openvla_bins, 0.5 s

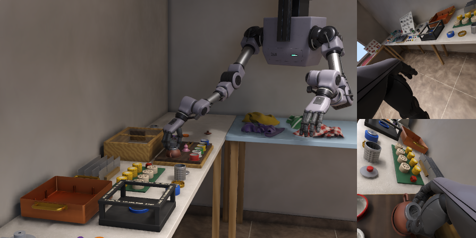R -26 135 2074, -1 98 20, -81 11 -58, 37, tips 16 20 124, 23 72 125, 5 72 125, -12 43 56, -28 41 51. L 522 45 1680, 0 98 20, 69 -14 71, 96, tips 15 12 123, 26 -105 124, 5 -106 125, -16 -106 122, -40 -102 103. Base. Camera 628, 0 -98 -20

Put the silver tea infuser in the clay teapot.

128 127 127 128 128 128 108 127 119 129 128 132 129 128 131 129 128 128 128 128 128 128 128 128 128 128 128 128 255 128 128 128 128 128 128 128 128 128 128 128 128 128 128 128 128 128 128
